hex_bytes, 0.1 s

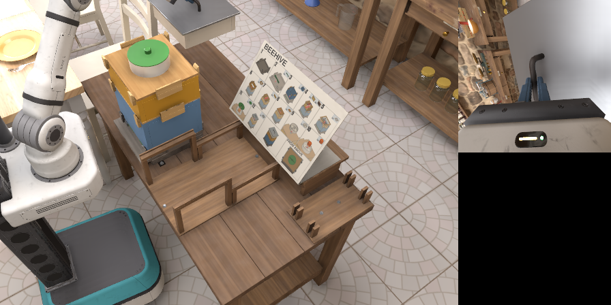R -146 909 1450, 57 72 39, -60 69 -40, 12. Base. Camera 1288, 0 79 61, 100 0 0

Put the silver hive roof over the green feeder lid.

892784710800800800FEF800800800
